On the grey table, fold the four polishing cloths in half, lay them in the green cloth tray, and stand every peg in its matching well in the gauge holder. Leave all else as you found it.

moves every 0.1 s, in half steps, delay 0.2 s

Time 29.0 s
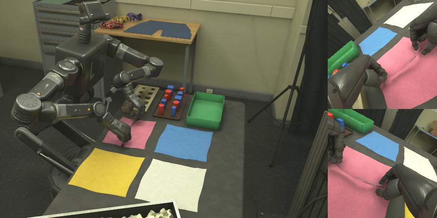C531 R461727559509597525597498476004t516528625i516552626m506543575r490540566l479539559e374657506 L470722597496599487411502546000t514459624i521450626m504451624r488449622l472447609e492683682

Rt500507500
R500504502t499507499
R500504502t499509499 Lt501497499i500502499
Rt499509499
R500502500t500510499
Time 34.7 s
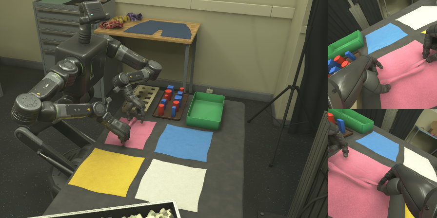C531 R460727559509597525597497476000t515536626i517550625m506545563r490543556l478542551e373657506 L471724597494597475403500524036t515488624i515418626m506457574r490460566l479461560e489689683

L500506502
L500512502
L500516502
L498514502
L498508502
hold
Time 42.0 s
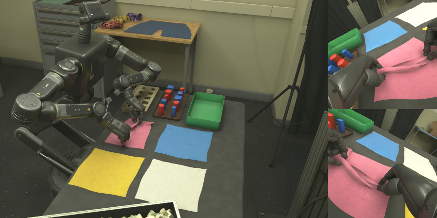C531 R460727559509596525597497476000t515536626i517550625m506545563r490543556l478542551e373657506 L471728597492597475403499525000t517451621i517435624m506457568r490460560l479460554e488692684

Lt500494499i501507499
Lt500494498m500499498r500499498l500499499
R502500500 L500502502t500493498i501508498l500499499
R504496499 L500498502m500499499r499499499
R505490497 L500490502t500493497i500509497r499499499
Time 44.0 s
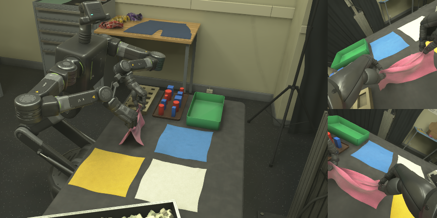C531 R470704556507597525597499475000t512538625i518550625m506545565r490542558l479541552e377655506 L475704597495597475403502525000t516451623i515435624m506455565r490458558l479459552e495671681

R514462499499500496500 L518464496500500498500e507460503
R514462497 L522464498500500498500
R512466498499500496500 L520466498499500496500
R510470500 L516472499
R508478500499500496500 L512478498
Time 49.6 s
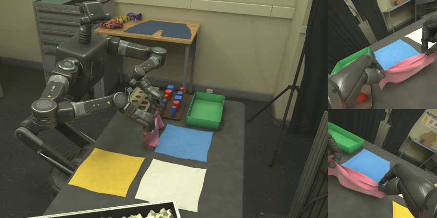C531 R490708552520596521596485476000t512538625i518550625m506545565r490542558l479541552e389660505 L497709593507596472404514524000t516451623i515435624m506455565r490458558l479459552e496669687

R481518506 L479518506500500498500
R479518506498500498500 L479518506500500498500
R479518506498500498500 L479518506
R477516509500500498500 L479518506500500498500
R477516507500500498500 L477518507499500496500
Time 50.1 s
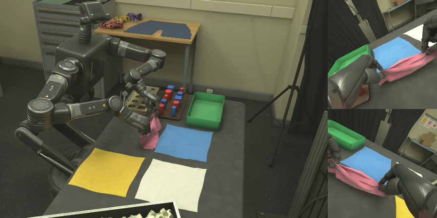C531 R485713553521595521596484476000t512538625i518550625m506545565r490542558l479541552e386661505 L492714594509595471404516524000t516451623i515435624m506455565r490458558l479459552e495673687

R479516506500500498500 L477516507
R479516506500500498500 L477516509
R479516508500500498500 L479516506500500498500e497508495
R479514506500500498500 L479516506e496506493
R479512508500500498500 L481514506500500498500
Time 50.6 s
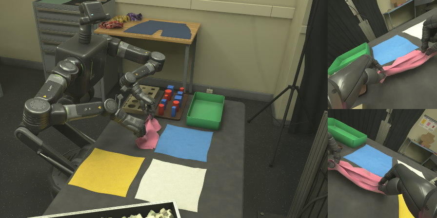C531 R479719554523595520595482476000t512538625i518550625m506545565r490542558l479541552e382660505 L486719595511595471405518524000t516451623i515435624m506455565r490458558l479459552e494677686

R481512506500500498500 L483512508500500498500
R483510506 L483510508
R485508505500500498500 L485508505500500498500
R487506505 L487508505
R489506504 L489506504
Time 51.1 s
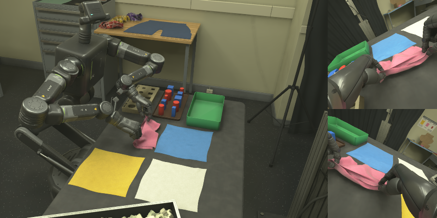C531 R475722556525595520595480476000t512538625i518550625m506545565r490542558l479541552e379660506 L482722596512595471405520524000t516451623i515435624m506455565r490458558l479459552e493679684

R491504504 L491504504
R493502504 L493502504
R495502503498500498500 L493502504
R496500503
hold
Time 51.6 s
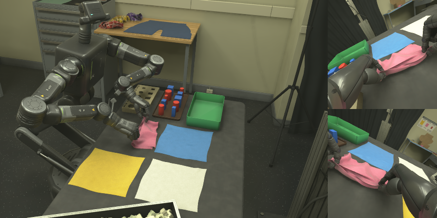C531 R473723556525595520595480476000t512538625i518550625m506545565r490542558l479541552e378659506 L480724597513595471405520524000t516451623i515435624m506455565r490458558l479459552e493681684

hold
hold
hold
R496498503 L498498502500500498500
R495496503t503508498i500495499m500499502r500500501l500500501 L496498503t500503500i500501500m500500502r500501501l500500501
R493496504t503495499i498509501m500499505r500500503l501498502 L493496504t500515502i500497501r500502504l501502502
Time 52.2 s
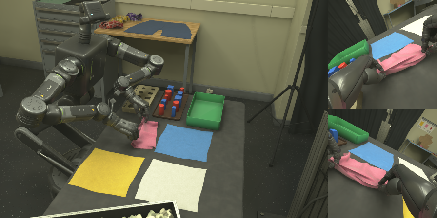C531 R473724556526595519595479476000t512538625i518550625m506545565r490542558l479541552e378659506 L480724597513595471405520524000t516451623i515435624m506455565r490458558l479459552e493681684

R491494504t503484499i498519500m500500506r500499504l500499505 L491494504t500524502i500492501m500502505r500500504l501501506
R491494504t503481499i498522499m500500506r500497504 L489492504t500525501i500492501m500500504r500501503l500500504
R491490504m500500505r500498504l500500503 L491492504m500500502r500500502l500500503
R491486504i499507500l501499502 L491488504m500500505r500500502l500500502
R493484504t500498500r500500502l500500502 L493484504r500500502
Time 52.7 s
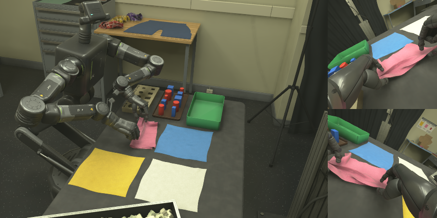C531 R471723557526595519595479476019t515523624i515570625m506544572r490540563l478539557e376658506 L478723598513595471405521524019t516476625i515427626m506456570r490459562l479460557e492681683

R495482503 L495482503r500500502l500500501e503488493
R496482503r500501501l500500501 L496482501e505486495
R498484500r500501501 L500484500r500501501
R500484500500500502500 L500484502500500502500r500501501
R502484502 L503484504
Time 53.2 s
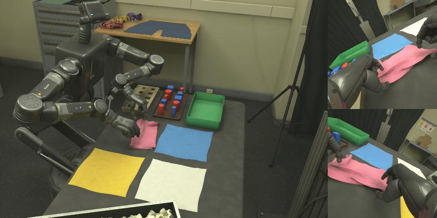C531 R470719557526595519595479476025t515519624i515575626m506544574r490540565l478539560e374657506 L477720598513595471405521524024t515481625i515426626m506457574r490459565l478461559e493679682

R502484502498500502500 L505484503502500502500
R500486502499500504500 L504486501502500502500
R502484500499500504500 L506484501503500504500
R504484499499500504500 L508484500503500504500
R504486497499500504500 L509484502503498504500
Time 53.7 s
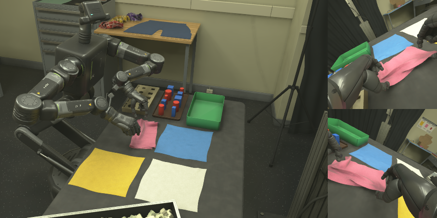C531 R470716557523595519595482476025t515519624i515575626m506544574r490540566l478539560e374656506 L478717598512595472405519524024t515481625i515426626m506457574r490460566l478461559e494677682

R506486499497500507500 L511486502503498504500
R505486497497502507500 L511486502505500505500
R507486496497502507500 L515486501505500505500
R507488496497500507500 L515486501505500505500
R510488498497500507500 L515488501505500505500
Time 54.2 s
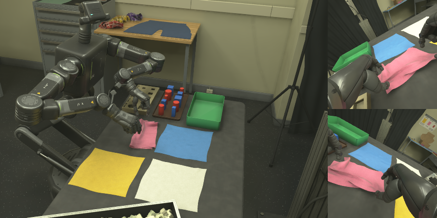C531 R471713555519597518596486476025t515519624i515575626m506544574r490540566l478539560e377657506 L480713598508597476404514525024t515481625i515426626m506457574r490460566l478461559e494675683

R508490498498500509500 L515488501505500505500
R507490496 L515490501505498503500
R506490499499500504500 L512490500503498504500
R504492499499500504500 L508492500503500504500e504488497
R502496500 Le502488500
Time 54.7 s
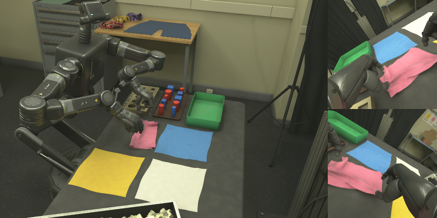C531 R474711554513598516597491476025t515519624i515575626m506544574r490540566l478539560e380658505 L484711598504598480403509524024t515481625i515426626m506457574r490460566l478461559e495673683

L503498504
R500496502
hold
hold
hold
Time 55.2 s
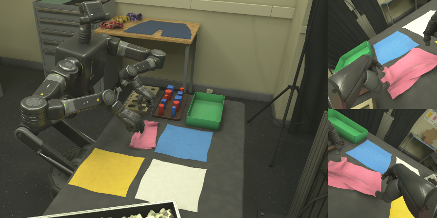C531 R474711554511598516597493476025t515519624i515575626m506544574r490540566l478539560e381658505 L485711598503598481403508524024t515481625i515426626m506457574r490460566l478461559e495671684

R498500500498500502500t500501500i500498500 L494500501502498500500t500496499i500504499
R496504499498498502500t500506499i501493499m500500499r500500499l500500499 L489502504502496502500t500492499i500508499m500500498r500499498l501500498
R493508497497496505500t500501500i500498500m500499500r499500500l501500500 L481508506503494504500t500497500i500503500m500499500r500499500l501500500
R491512498497494507500t501506499i501494499m500500499r500500499l500500499 L475510507503492505500t499502500i499498500m500500501r500500501
R493514497497492507500t500499500i500502500m500500501r500500501l501500500 L471516508505492505500
R493518495497492507500 L471518506505492505500t500502500i500498500
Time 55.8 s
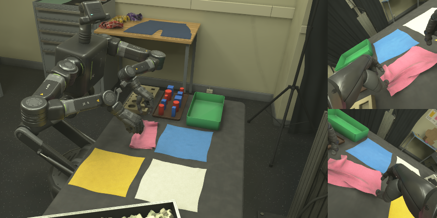C531 R473712553508599514598496478019t515523624i515570625m506543574r490540565l479539559e381658505 L482712598502599483402505521018t515476624i515430625m506456574r490459566l479461559e495673681

R493520495497494505500l500500501 L475520507505494505500
R493520497497494505500t500499501 L479520506505494505500e498498482
R494520499497494505500 L481522506e501488484
R494522499 L485522505502496502500e500488488
R496524501 L489522504e496500493
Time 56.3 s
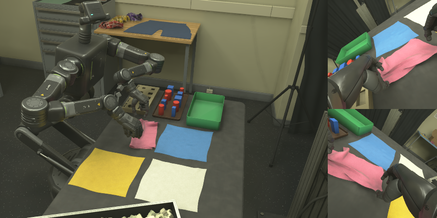C531 R472718551502599512599500484021t515521624i515572625m506544574r490540566l479539560e381659505 L476718600498599487401500515021t515479624i515428625m506457575r490460566l479461559e494674677

R496524501 L493524504
R496524503 L495528503
R496522503 L498524502
R496518503 L498518502
R498512500 L498512502
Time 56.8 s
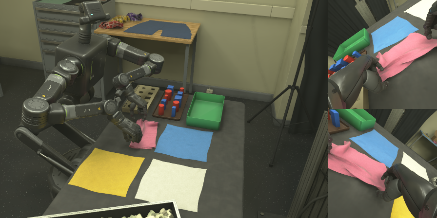C531 R471725551501599512599501485021t515522625i515572625m506544574r490540566l479539560e382660505 L474725600498599488401500514021t515479624i515428625m506457575r490460566l479461559e493676677

R498506500
hold
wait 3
R500498502 L498500502
R500500502 L498502502
R499504504 L498504500
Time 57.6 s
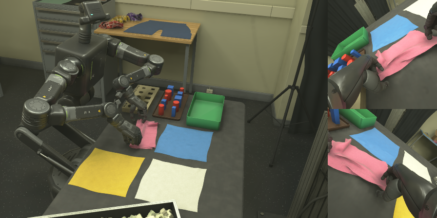C531 R471727551501599512599501485021t515522625i515572625m506544574r490540566l479539560e382661505 L474726600498599488401500514021t515479624i515428625m506457575r490460566l479461559e492677677

R499506504 L500504500
R499506504 L498506500
R498506502 L498506502
hold
Ri500501501
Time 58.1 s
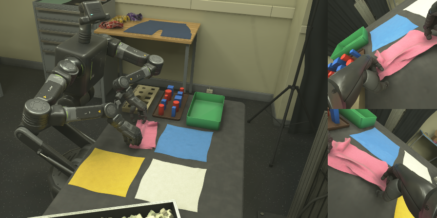C531 R471727551502599512599500485021t515522625i515572625m506544574r490540566l479539560e382661505 L474727600498599488401500514021t515479624i515428625m506457575r490460566l479461559e492678677

hold
hold
Li499500501
hold
R498504502
Ri500502501
Li500499500
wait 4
R496504503500498498500i500503500 L498504502502500498500
hold
hold
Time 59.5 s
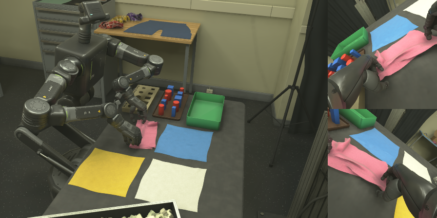C531 R471727551502599512599499485021t515521625i515572626m506544574r490540566l479539560e382661505 L474727600499599487401501514021t515479624i515428625m506457575r490460566l479461559e492678676

Ri499502500
hold
Rt500499500
Ri500502500
hold
Rt500504500i500497500 Lt500497500i500504500
Rt500505500i500496500 Lt500496500i500505500
Rt500505500i500495500 Lt500496500i500506500
Rt500505500i500495500 Lt500496500i500507499
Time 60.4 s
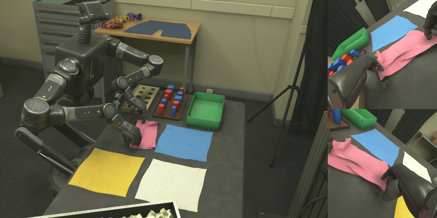C531 R471727551504599512599498486017t515525624i515571625m506543574r490540566l479539560e382661505 L474727600501599488401502514017t515475624i515429626m506457575r490460566l479461559e492678676

Rt500504500i500494500 Lt500497500i500507499
Rt500504500i500494500 Lt500497500i500502499
Rt500504500i501493500 Lt499497500
Rt500504500i501497499 Lt499497500i500501500
Rt500504500 Lt500496500i500499500
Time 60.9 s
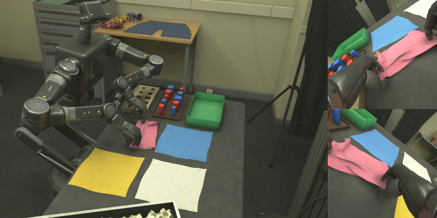C531 R471727551504599512599498486009t515531625i515568626m506543574r490540566l479539560e382661505 L475727600501599488401502514012t515471624i515431625m506457575r490460566l479461559e492678676

Rt500504500
R496504503t500504500i500499500 Lt500497500
Rt500504500i499500500 Lt500497500
R496506503t500504500 L498504502t500497500
Rt500504500 Lt500496500
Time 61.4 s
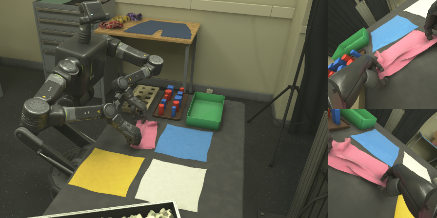C531 R471727551504599512599498486004t515537625i515569625m506544574r490540566l479539560e382661505 L474727600501599488401502514008t515466624i515429625m506457575r490460566l479461559e492678676

Rt500505500i501499500
R498504502498502502500t500505500 Lt500496500
Rt499506500 Lt500496500
Lt500496500
R496506503t500503499i500499500 Lt500495500
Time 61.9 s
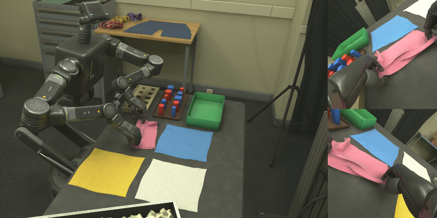C531 R471727551504599511599498485000t515544625i515569625m506544574r490540566l479539560e382661505 L474727600500599488401502514005t515463625i515429625m506457575r490460566l479461559e492678676

R496504503t501507497i501491498m500500499r500500499l500500499 Lt500495500
Rt501511496i501486497m500500497r500500497l501500497 L500504502t500493499
Rt501512495i502484496 Lt500493499
R498504502m500500497r500500497l501501497 L500502502
Rm500500497r500500497l501500497 L498502502t500497500i500499500
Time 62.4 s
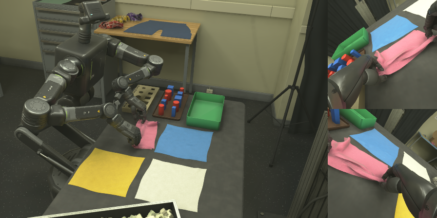C531 R471728551504599511599498485000t515549623i515565625m507544572r490540564l479539558e382661505 L474727600500599488401502514000t515456625i515430625m506457575r490460566l479461559e492678676

Rm500500497r500500497l501500498 Lt500499499i500503500m500500499
R496506503m500500497r500500497l500500498 L498504502t500493496i501511498m500500497r500500497l500500498
Rm500500497r500500497l500500498 Lt501486494i502516496
R496504503m500500497l500500498 L498504502m500500497r500500497l501500497
Rm500500497r500501498l500501498 Lt501491497m500500497r500500497
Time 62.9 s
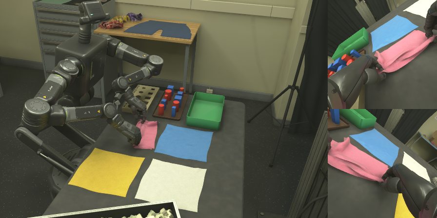C531 R471728551504599511599498485000t515549623i516565625m507544567r491540559l479539553e382661505 L474728600501599488401502514000t516449622i515434624m506457572r490460564l479461557e492678676

Rm500500497 Lm500500497r500500497l501500498
Rr499501499l500501499 L498504502m500500497r500500497l500500498
Rm500501498r499501499l500501499 Lm500500497r500500497l500500498
Lm500500497l500500498
Rr500501499l500501499 Lm500500497r500499497l500499498
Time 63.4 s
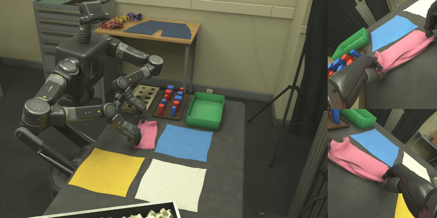C531 R471728551504599511599498485000t515549623i516565625m507545563r490541557l478541551e382661505 L474728600501599488401502514000t516449623i515433625m506456567r490460559l479460554e492678676

Rr500501499 Lm500500497l500499498
Rr500502499
Lm500499498r499499499l500499499
hold
R496502503 L500500502r500498499l500499499
R498498500 L502496502
R500492500 L504490501m500500499
R502486500500498500500 L506484501498498500500
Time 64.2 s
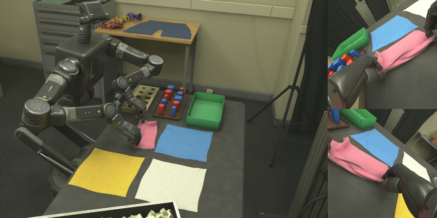C531 R471728551504599511599498485000t515549623i516565625m507545563r490543556l478542551e382661505 L474727600500599488401502515000t516449623i515433625m506455563r490458556l478458551e492678676

R504478499 L509478502
R504474499 L509476502
R506470499502500500500 L511470502
R506466499 L512468500
R507462496 L516464501
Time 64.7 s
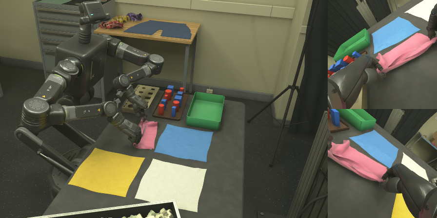C531 R472723551504599511599498486000t515549623i516564625m507545563r490543556l478542551e381660505 L477723600500599487401502514000t516449623i515434625m506455563r490457556l478458551e493676677

R510460498 L518460500
R514456497 L521456502500500498500e509470504
R516452499500498498500 L523454501e509466504
R516450499500500498500 L525450501e509456506
R518446498 L527446501500502498500e508442509
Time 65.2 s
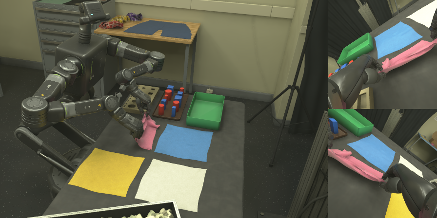C531 R475713549504599512599498486000t515549623i516564625m507545563r490543556l478542551e382659505 L482713599501599487401503514000t516449623i515434625m506455563r490457556l478458551e495669678

R520444500500504498500 L529444500e509440513
R521442502500504498500 L531444502500504498500e507452515
R522446506500504498500 L531446504500506498500e506466517
R524446505500506498500 L531446504499506496500e504470518
R526450505499506496500 L531450504497506496500e502472518
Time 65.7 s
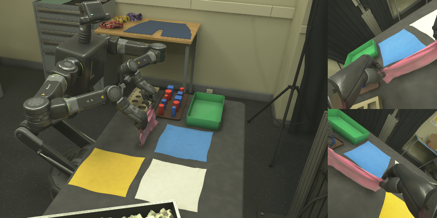C531 R480701549506599512599496484000t515549623i516564625m507545563r490543556l478542551e387658505 L489701599502599487401504516000t516449623i515434625m506455563r490457556l478458551e497657682

R526454507499506496500 L530454506
R524462509 L530462508500504498500
R525468511498504498500 L533468510500504498500
R528472515 L533474514500504498500
R531474522500502498500 L535476521499502496500
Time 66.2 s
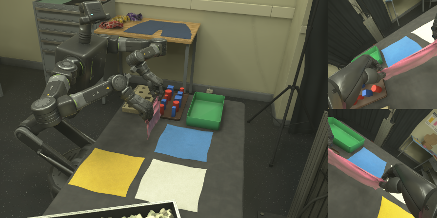C531 R487690550508599512598494480000t515549623i516564625m507545563r490543556l478542551e396658505 L497690600503599487402506520000t516449623i515434625m506455563r490457556l478458551e497651687

R533476530499502496500 L537476529
R534476536 L538476535497502496500
R537478540499502496500 L539478541
R537478543500502498500 L540480545500502498500
R538482547500502498500e566494521 L540482547500502498500
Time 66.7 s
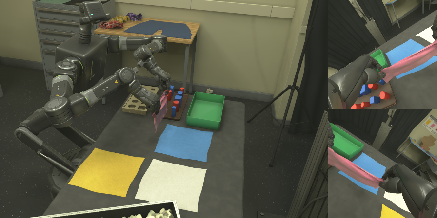C531 R495684556511599510597492478000t515549623i516564625m507545563r490543556l478542551e409659507 L507684606505599486403508522000t516449623i515434625m506455563r490457556l478458551e498650697

R537484552499502496500e566492525 L541484549499502496500
R537486552e562494526 L539486551
R535488552 L537488554
R535490550500502498500 L535490552500500498500
R532494549497502496500 L532496549
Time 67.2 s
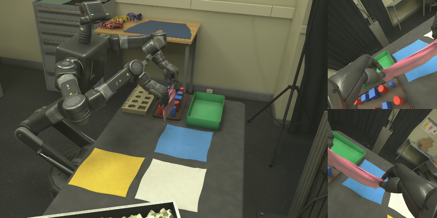C531 R505680568513599510597490477000t515549623i516564625m507545563r490543556l478542551e426658513 L517680618507599485403510524000t516449623i515434625m506455563r490457556l478458551e496650710

R530494549 L532496547499500496500
R528496547499500496500 L532498547
R528498547 L530498547
R528500547 L528500547500500498500
R528498549500500498500 L528498549
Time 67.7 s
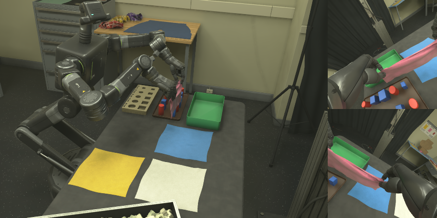C531 R514679580515598509596488476000t515549623i516564625m507545563r490543556l478542551e438658521 L526680629509598485404512524000t516449623i515434625m506455563r490457556l478458551e493652722

R528498547e540494535 L528500549499500496500
R528500547499500496500e538492537 L528500549
R526500548499500496500 L526500548
R524500550 L526500550500500498500
R524500548500500498500 L524502548
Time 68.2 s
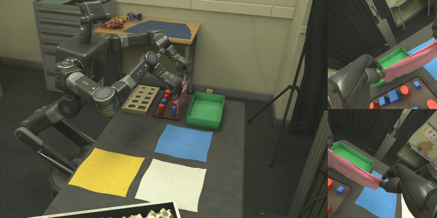C531 R522680592516598509596486476000t515549623i516564625m507545563r490543556l478542551e449657531 L534680642511598485404514524000t516449623i515434625m506455563r490457556l478458551e489654732

R523502544500500498500 L524502546500500498500
R521502543 L521502543
R518502537500500498500 L518502539500500498500
R515502534 L515502536500500498500
R514502530499500496500 L512502530
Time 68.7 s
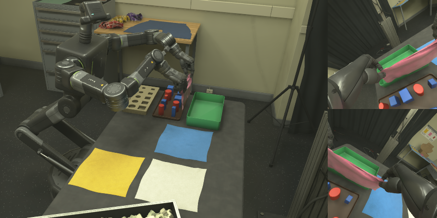C531 R528681604517598508596485476000t515549623i516564625m507545563r490543556l478542551e457657540 L540681653512598484404515524000t516449623i515434625m506455563r490457556l478458551e484655740

R510502529 L509502527
R509502523 L509502523500500498500
R506500519 L506500521
R505500515e509494513 L505500515
R504500511 L502500510e495494507
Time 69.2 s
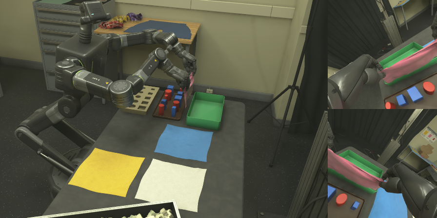C531 R532682611519598508596483476000t515549623i516564625m507545563r490543556l478542551e460657547 L544682661513598484404516524000t516449623i515434625m506455563r490457556l478458551e481657745

L501498506
R498498502
hold
L498498498
hold
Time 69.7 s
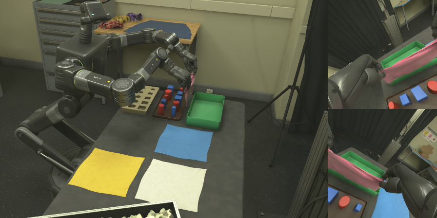C531 R533682614519598508596483476000t515549623i516564625m507545563r490543556l478542551e461656548 L545682663513598484404517524000t516449623i515434625m506455563r490457556l478458551e480656746

hold
hold
R497498496 L497496496
R497498495 L497496495
hold
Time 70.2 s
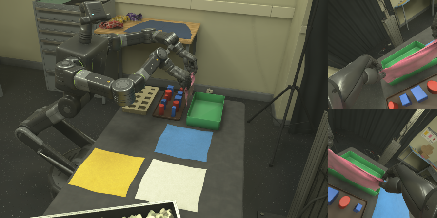C531 R533682614519598508596483476000t515549623i516564625m507545563r490543556l478542551e461657548 L545683663513598484404517524000t516449623i515434625m506455563r490457556l478458551e480656746

hold
hold
hold
hold
hold
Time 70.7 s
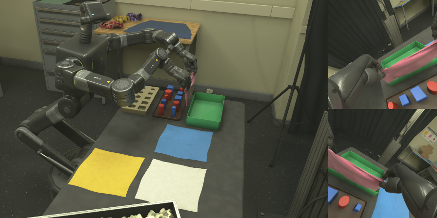C531 R533682613519598508596483476000t515549623i516564625m507545563r490543556l478542551e461657548 L545683662513598484404517524000t516449623i515434625m506455563r490457556l478458551e480656746

hold
R498500498 L498500498
R498502498 L498504498
R498508498 L498508498
R500510498 L498508498
R500514498 L500510498500500498500
R502514498502500498500 L500514498
R502516498 L502518498502500498500
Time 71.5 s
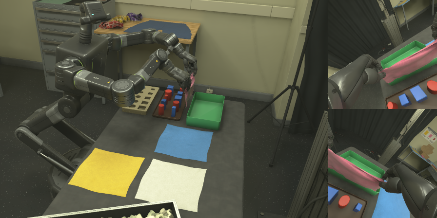C531 R533684613519598508596483476000t515549623i516564625m507545563r490543556l478542551e461658547 L545684662513598484404517524000t516449623i515434625m506455563r490457556l478458551e480657746

R504518497500500498500 L504520497
R505522497500500498500 L505520495500500498500
R507522496 L507522494500500498500
R509522496499500496500 L507522496499500496500
R511522496 L509522496
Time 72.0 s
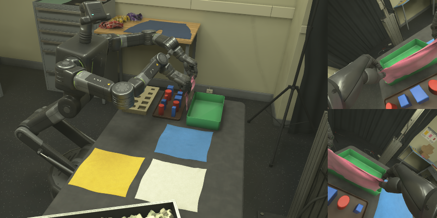C531 R535690613520598508595482476000t515549623i516564625m507545563r490543556l478542551e461662547 L547690662515598484405518524000t516449623i515434625m506455563r490457556l478458551e480659746

R513524495 L513520495
R517520494500500498500 L517520494500500498500
R519518494499500496500 L521518494499500496500
R521518492 L521518494499500496500
R521518494499500496500 L523516491
